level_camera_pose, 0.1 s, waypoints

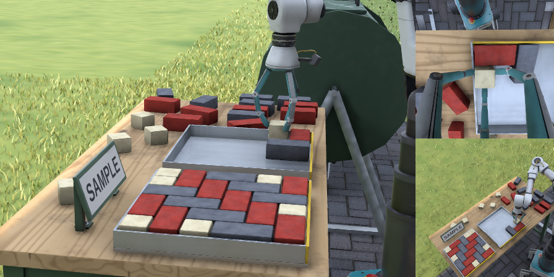R 193 454 1722, 0 100 0, -63 0 -77, 51, tips 0 -33 198, 29 16 199, -25 14 198. Base. Camera 518, 0 28 96, 100 -2 0
R548613681500600500437500423051t500500500i500500500m500500500 B500500500

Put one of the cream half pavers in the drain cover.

R549616681500600500437500423036t501525494i469475487m522485492
